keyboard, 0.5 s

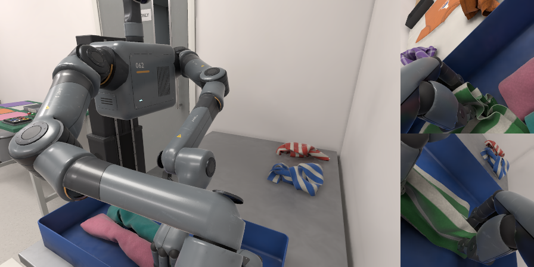R 71 421 286, 17 99 1, 46 -9 89, 0, tips 18 41 123, 25 59 125, 6 58 125, -13 51 121. L -58 419 348, 8 100 -4, 48 0 88, 0, tips 17 -42 122, 24 -58 125, 6 -56 125, -13 -51 121. Base. Camera 1260, 0 32 95, 100 0 0

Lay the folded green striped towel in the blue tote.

R> f1 s2 z16 thumb -3 -28 8 index 1 17 4 middle 0 12 2 ring 0 10 0 L> s1 z16 thumb -3 29 9 index 1 -19 5 middle 0 -12 3 ring -1 -12 -1
